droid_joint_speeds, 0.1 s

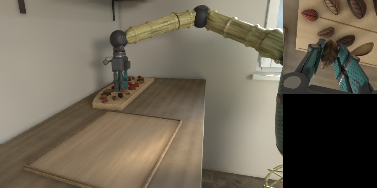R joints 117 36 57 88 113 76 48, 837 -212 90, 0 1 -100, -9 -100 -1, 31. Torso joints 478. Base. Camera 465 766 362, 25 -92 -29, -97 -26 -2

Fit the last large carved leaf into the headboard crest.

[0.11, 0.15, -0.22, -0.04, 0.05, -0.04, 1.07, 0.81, 0.000, 0.000, 0.000, 0.00]
